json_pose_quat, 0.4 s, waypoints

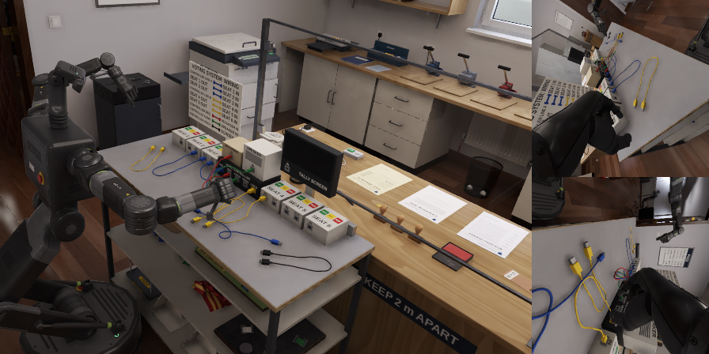R 447 -442 974, 70 16 -69, -22 98 0, 17, tips 15 24 124, 15 69 125, 6 43 74, -10 40 66, -21 39 60. L 502 399 1074, 35 0 -94, 0 100 0, 20, tips 15 -22 124, 15 -71 126, 7 -43 74, -10 -40 66, -21 -39 59. Base. Camera -505 -1617 1941, 61 62 -49, 74 -67 9
{"right": {"position": [0.447, -0.442, 0.974], "rotation": [0.388, -0.101, 0.915, 0.043], "gripper": 0.017, "thumb": [0.015, 0.024, 0.124], "index": [0.015, 0.069, 0.125], "middle": [0.006, 0.043, 0.074], "ring": [-0.010, 0.040, 0.066], "little": [-0.021, 0.039, 0.060]}, "left": {"position": [0.502, 0.399, 1.074], "rotation": [0.176, -0.001, 0.984, 0.000], "gripper": 0.020, "thumb": [0.015, -0.022, 0.124], "index": [0.015, -0.071, 0.126], "middle": [0.007, -0.043, 0.074], "ring": [-0.010, -0.040, 0.066], "little": [-0.021, -0.039, 0.059]}, "base": [0.000, 0.000, 0.000]}

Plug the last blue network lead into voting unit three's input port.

{"right": {"position": [0.469, -0.501, 0.976], "rotation": [0.387, 0.104, 0.915, -0.046], "middle": [0.006, 0.043, 0.073], "ring": [-0.010, 0.041, 0.065]}, "left": {"thumb": [0.015, -0.023, 0.124]}}
